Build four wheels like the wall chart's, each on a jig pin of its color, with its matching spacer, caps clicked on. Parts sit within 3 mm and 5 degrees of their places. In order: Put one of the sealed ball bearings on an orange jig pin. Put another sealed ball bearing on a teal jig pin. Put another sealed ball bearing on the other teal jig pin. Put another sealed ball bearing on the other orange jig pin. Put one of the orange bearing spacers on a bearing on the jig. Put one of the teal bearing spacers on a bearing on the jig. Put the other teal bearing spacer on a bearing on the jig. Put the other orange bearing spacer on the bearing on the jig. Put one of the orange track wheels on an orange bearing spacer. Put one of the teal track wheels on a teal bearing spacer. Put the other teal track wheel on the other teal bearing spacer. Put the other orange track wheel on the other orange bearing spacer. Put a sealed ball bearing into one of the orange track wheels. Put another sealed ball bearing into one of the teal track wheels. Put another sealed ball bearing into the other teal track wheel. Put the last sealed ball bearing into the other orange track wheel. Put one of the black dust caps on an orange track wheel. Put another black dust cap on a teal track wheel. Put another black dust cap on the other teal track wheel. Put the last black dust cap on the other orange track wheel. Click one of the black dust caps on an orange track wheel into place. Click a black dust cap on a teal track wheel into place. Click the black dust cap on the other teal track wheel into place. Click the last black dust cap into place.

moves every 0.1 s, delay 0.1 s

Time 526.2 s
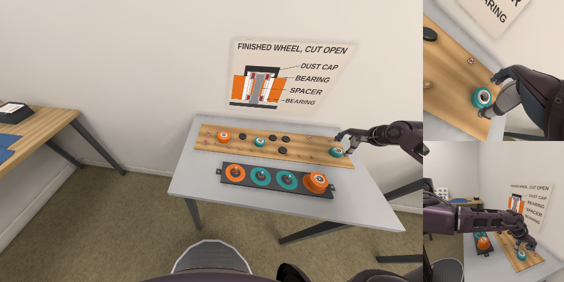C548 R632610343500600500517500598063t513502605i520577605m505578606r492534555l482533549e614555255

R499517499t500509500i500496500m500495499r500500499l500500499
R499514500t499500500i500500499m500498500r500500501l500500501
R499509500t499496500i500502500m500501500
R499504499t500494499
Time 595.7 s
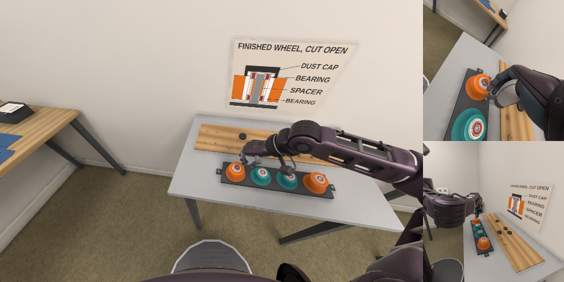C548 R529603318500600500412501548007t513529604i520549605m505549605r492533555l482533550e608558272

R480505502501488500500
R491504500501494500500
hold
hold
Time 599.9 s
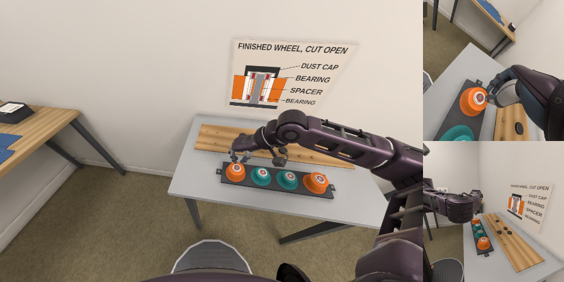C548 R523599319500600500407500536011t513527605i520551605m505551605r492534555l482533550e603559280

R533500531500516500500
R538500536500517500500
R539500537500517499500
R540500538500518499500
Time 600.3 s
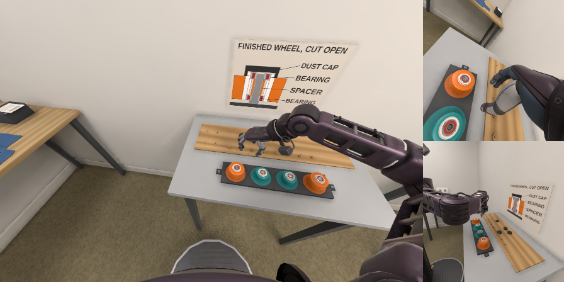C548 R536599331499600499416500555046t513510605i520569605m505569605r492534555l482533550e606558276

R540500537501518499500
R540501537501518500500e499497502
R539504537501517500500e498497504
R539508537501518499500
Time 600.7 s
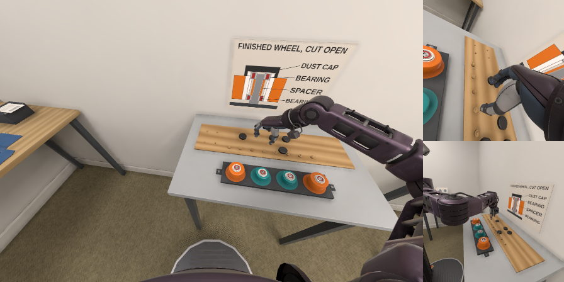C548 R552599347500600499433500574047t513510605i520569605m505569605r492534555l482533550e606558276

R537514535500518499500
R531522530500518499500
R523528523501517499500
R513524513501513499500
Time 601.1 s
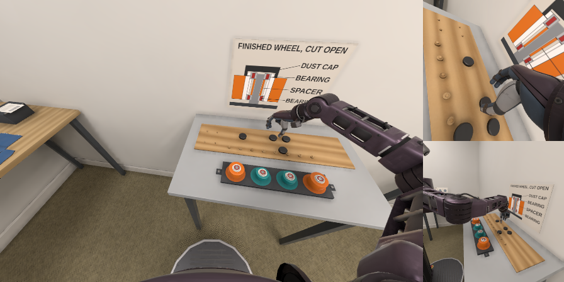C548 R568605361499600499453501588047t513510605i520569605m505569605r492534555l482533550e603559280

R504516504501508500500
R499507500501504500500
hold
hold
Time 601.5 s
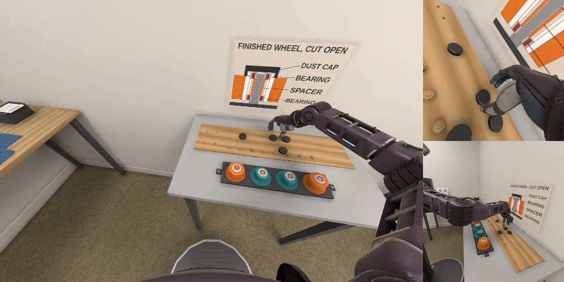C548 R571612365499600500465500594047t513510605i520569605m505569605r492534555l482533550e602562281

hold
hold
R500504499
R500508498500500499500
R500511499
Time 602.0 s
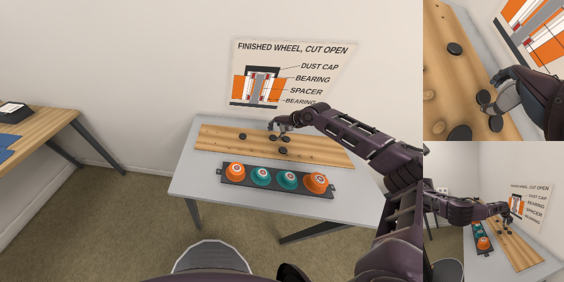C548 R571613365500600500466500594047t513510605i520569605m505569605r492534555l482533550e602562281

R499511499
R499509499
R499506499
hold
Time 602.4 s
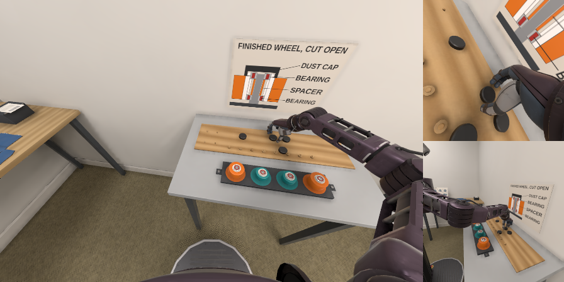C548 R571618364500600500466500594047t513510605i520569605m505569605r492534555l482533550e602564281

hold
hold
Rt500506500i500495500m500495500
hold
Rt500506500i500495500m500495500
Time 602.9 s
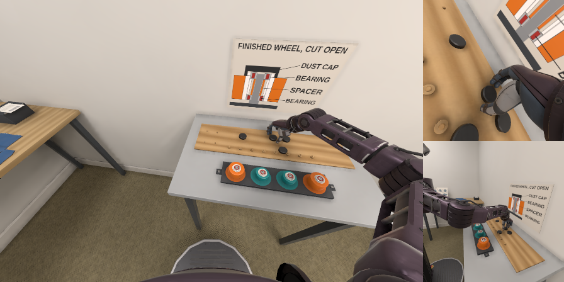C548 R571618364500600500466500594044t513511605i520568605m505568605r492534555l482533550e602564281

Rt500505500i500495500m500495500
Rt500504500i500495500m500495500
Rt500504500i500495500m500495500
Rt500501500i500499500m500499500
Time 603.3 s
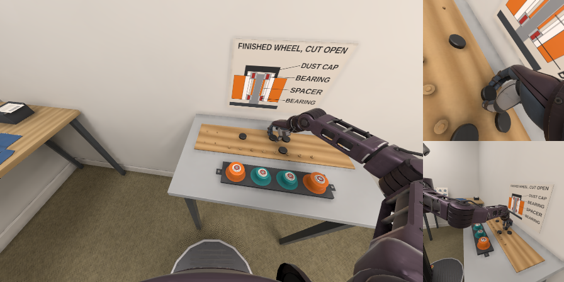C548 R572618364500600500466500594032t513517605i520562605m505561605r492534555l482533550e602564281

Rt500507498i499498499m500498499r500500499l500500499
Rt501512497i499496499m500496498r500500497l501500498
Rt501513497i499494499m500495498
R499495499t501511498l501500498
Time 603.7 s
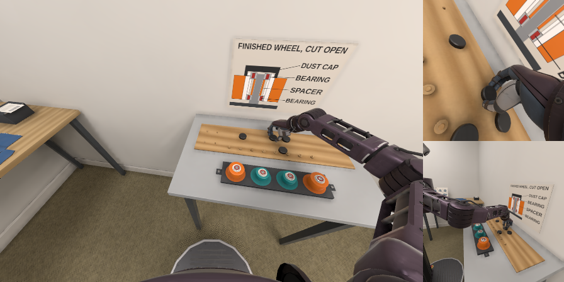C548 R572618364500600500466500594030t513518604i520561605m505561605r492534554l482533549e602564281

R499488499t501511498i499493499m500494499r500500498l500500498
R501478493r500500498
R505470482r500500498l500500498
R510469468
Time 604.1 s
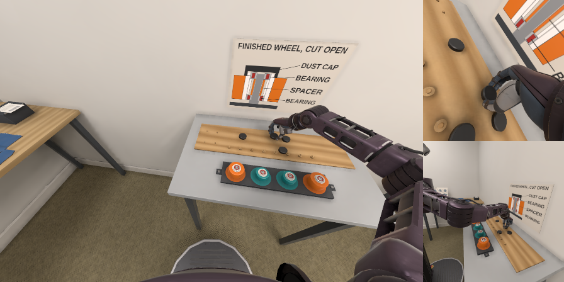C548 R572614364500600500466500594030t513518604i520561605m505560605r492534552l482533547e603563280

R514476458r500500498l501501498
R516486452
R518493449
R518496449r499501498l500500498
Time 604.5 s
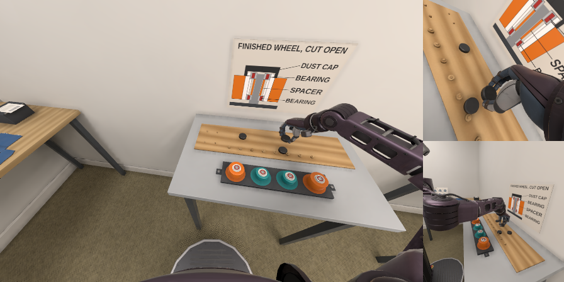C548 R577604349501600500466500594030t513518604i520560605m505560605r492534549l483534545e611557265

R517498450
R517499449
R517500449
R517501451r500501499l500501500
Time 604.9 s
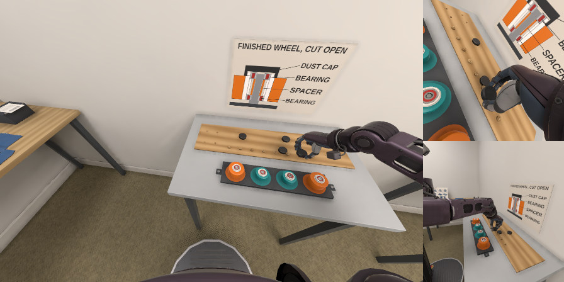C548 R585603328501600501466500594030t513518604i520560605m505560605r491534548l482534543e617551244

R516502455e498486452
R512504465
R506505480
R502505491
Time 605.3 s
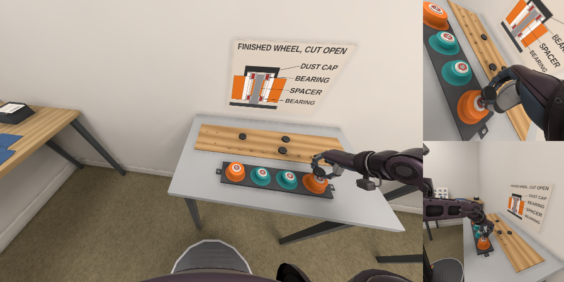C548 R592604311500600501466499594030t513518604i520560605m505560605r492535547l482535543e616546226

hold
R499501500
hold
hold
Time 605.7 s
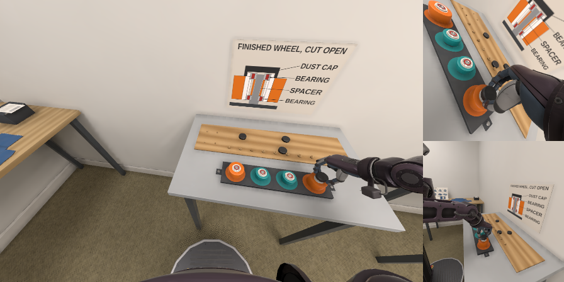C548 R593606308500600500466500594030t513518604i520560605m505560605r492535547l482535543e616545224

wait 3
R499500501
hold
R499500501
hold
hold
R499502500
R499504499
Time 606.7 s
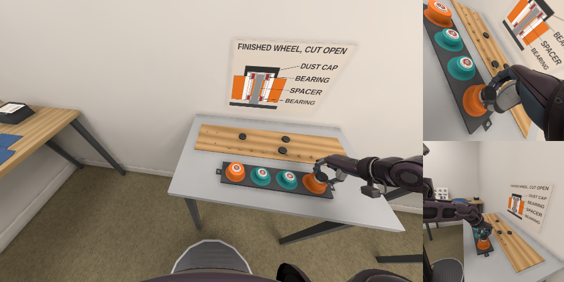C548 R593606308500600500466500594030t513518604i520560605m505560605r492535547l482535543e616545224

R499504499
R498503500
R498502500
R499502500
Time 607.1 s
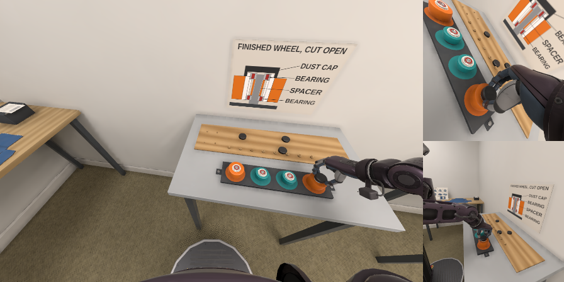C548 R592607308500600500466500594030t513518604i520560605m505560605r492535547l482535543e616545224

hold
hold
hold
Rt500506499i500497499m500497499
Rt500501500i500499500m500499500
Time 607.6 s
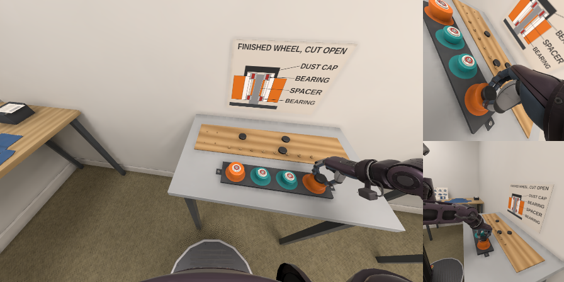C548 R593608308500600500466500594030t513518604i520560605m505560605r492535547l482535543e616545225

Rt500498500i500502500m500502500
Rt500496500i500504500m500504500
Rt500492500i500509500m500509500r500500501l500500501
Ri500507500r500499505l500499503
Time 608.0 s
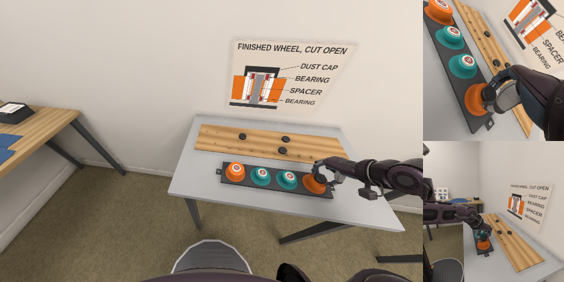C548 R593608308500600500466500594036t513515604i520564605m505564606r492535547l482535543e616545225

Rt500496500i500504500m500504500r500499504
Rl500499504
R498495502r500500502
R498487504l501499503
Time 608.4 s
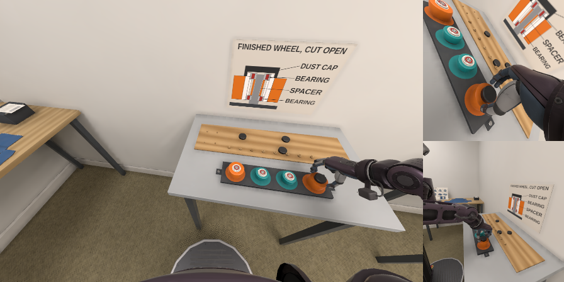C548 R593608308500600500466500594047t513509604i520569605m505569606r492534551l482533547e616545225

R497485516r500500502
R495489534r500500502
R493494550l500500501
R492498556r500500502
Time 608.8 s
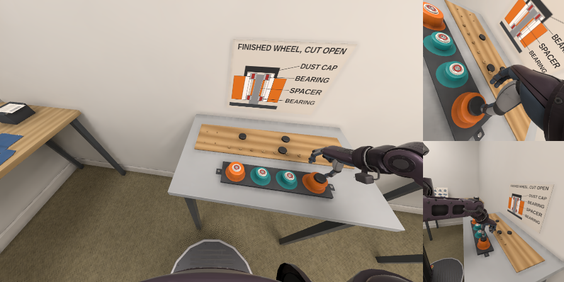C548 R591603317500600500466500594047t513509604i520569605m505569606r492534554l482533549e617547231

R492499557
R492499556
R493501556
R493505556
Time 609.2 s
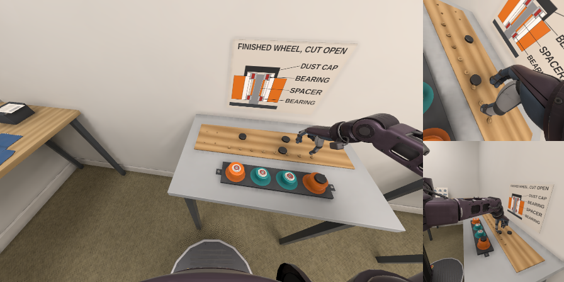C548 R588602340500600499466501594047t513509604i520569605m505569606r492534555l482533550e615554252

R493512551
R494520545e480512542
R496522531e484509530
R498518516
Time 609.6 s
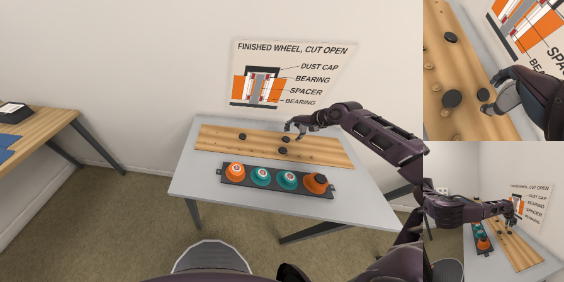C548 R586609360500600499466501594047t513509604i520569605m505569606r492534555l482533550e608559272

R499511504
hold
hold
hold
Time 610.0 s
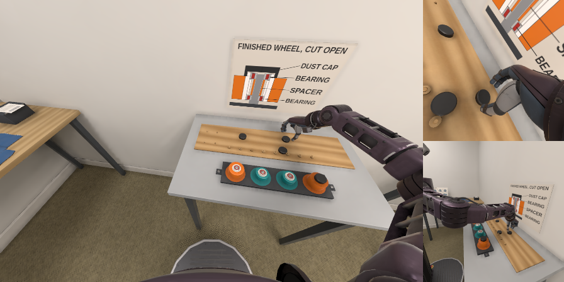C548 R586612363500600500466500594047t513509604i520569605m505569606r492534555l482533550e605561276

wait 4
R499499498
hold
hold
hold
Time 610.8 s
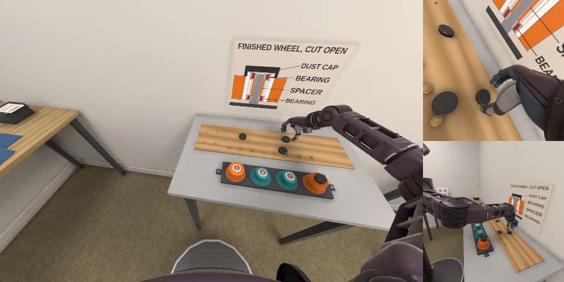C548 R586612362500600500466500594047t513509604i520569605m505569606r492534555l482533550e605561276

R500503499
R500508499
R499511499
R499512499
R499509500
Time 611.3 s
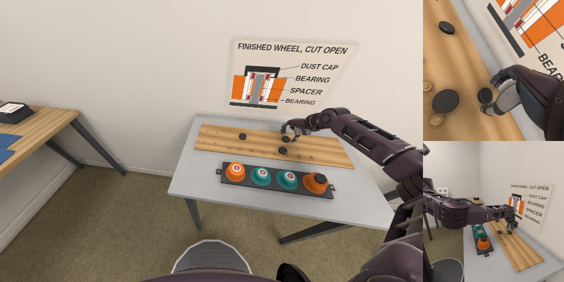C548 R586615362500600500466500594047t513509604i520569605m505569606r492534555l482533550e605562276

R499506500
hold
R499500499
hold
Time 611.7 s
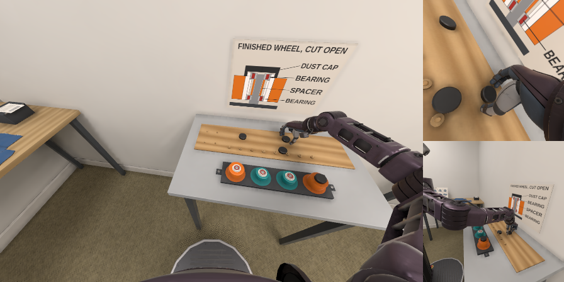C548 R586618362500600500466500594047t513509604i520569605m505569606r492534555l482533550e605563276

hold
Rt500505500i500495500m500494500
hold
Rt500505500i500495500m500494500
Rt500504500i500495500m500494500
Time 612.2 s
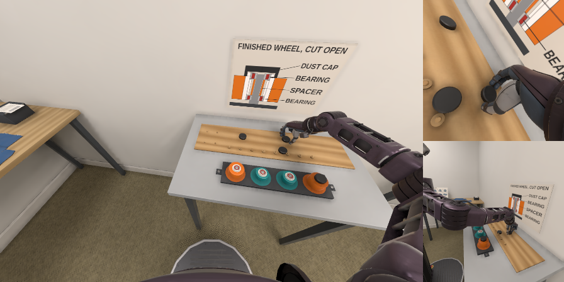C548 R586618362500600500466500594039t513513604i520565605m505564606r492534555l482533550e605563276

Rt500504500i500495500m500494500
Rt500504500i500494500m500494500
Rt500499500i500494500m500499499
Rt500502500i500499500m500498499
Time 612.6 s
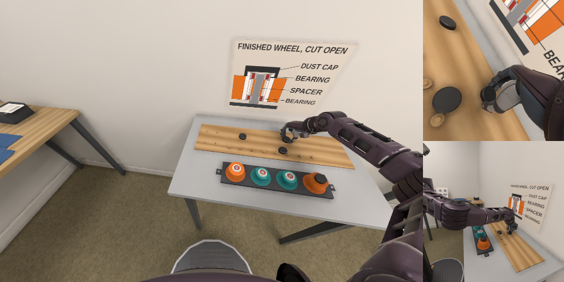C548 R586618362500600500466500594031t513515605i520559606m505559606r492534555l482533550e605563276

Rt500508499i499498499m500496499r500500499l500500499
Rt501513498i499497499m500494499r500500497l500500498
Rt501514497i499495499m500493498l501500498
Rr500500498l501501498
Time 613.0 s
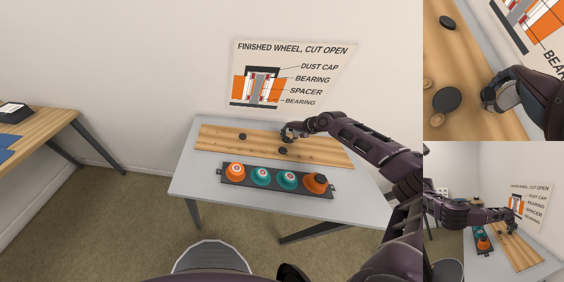C548 R586618362500600500466500594030t513516605i520559605m505558606r492534553l482533549e605563276

R499495499t501513497i499493498m500492497r500500498l501501498
R499487499500498500500r500500498
R496477491500496500500r500500498l500500498
R491471477500495500500
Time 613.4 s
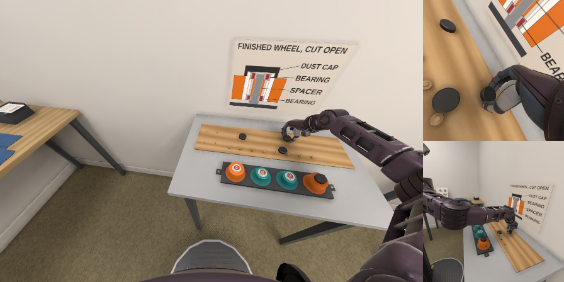C548 R586615362500600500464500593029t513516604i520558605m505558605r492534551l483534546e605563276

R487473462500494500500i500494499m500493498r500500498l500500498
R483481452500494500500
R482490448500493500500
R481496447499493501500i499494499r500501498l500501499
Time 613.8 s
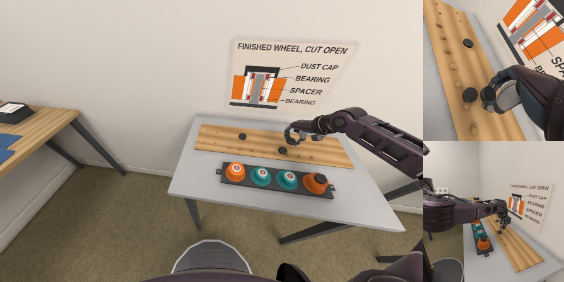C548 R581606347501600501457500590029t513516604i521559605m505558605r492534549l482534544e611558265

R481499447499494501500
R480500447499494500500
R481501447499493500500
R482502451499493501500t501513498r499501499l500501499
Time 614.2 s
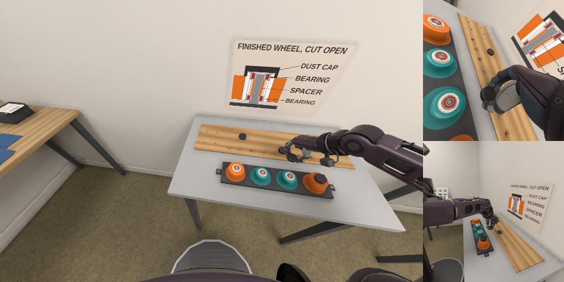C548 R574605325501600501449500586029t513516604i520559605m505558605r492535547l482535543e616553249

R486504461499494501500
R491506477
R495506490499498500500
R497503497
